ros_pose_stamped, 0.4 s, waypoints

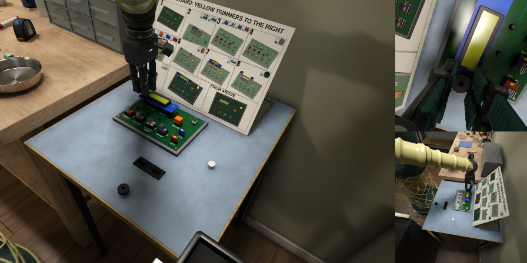R 769 -35 71, 1 0 -100, -92 -39 -1, 21. Base. Camera 474 -585 494, 50 52 -70, 77 -63 9
pose: {position: {x: 0.7690, y: -0.0351, z: 0.0714}, orientation: {x: -0.833, y: 0.553, z: -0.004, w: 0.002}}
gripper: {position: 0.0212}
base: {forward: 0.0000, left: 0.0000, turn_left: 0.000}

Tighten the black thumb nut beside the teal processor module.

pose: {position: {x: 0.7691, y: -0.0356, z: 0.0716}, orientation: {x: -0.513, y: 0.858, z: -0.004, w: -0.002}}
gripper: {position: 0.0123}
